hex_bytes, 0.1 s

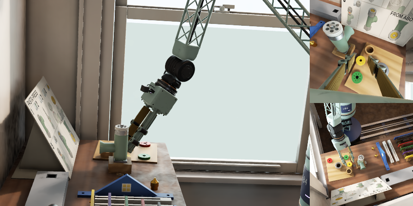R -60 604 1827, -51 84 -17, -32 0 95, 56. Camera 674, 2 24 97, 100 -7 0

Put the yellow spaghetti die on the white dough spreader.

7E27FD86D800800800AEC
